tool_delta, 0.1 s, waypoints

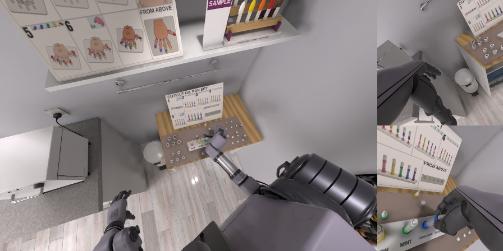R 186 841 296, -2 100 0, 39 0 92, 10, tips 13 33 124, 21 57 125, 5 59 125, -12 43 56, -28 39 51. L -291 731 -113, 0 100 0, 41 0 -91, 96, tips 15 12 123, 26 -105 124, 5 -106 125, -16 -106 122, -40 -102 103. Base. Camera 960, 0 92 40, 100 0 0

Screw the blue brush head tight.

R500500501499498533490t503515495i499493497m500493497r500499501l500501499 L500500499500500499500t500500500 B500501500
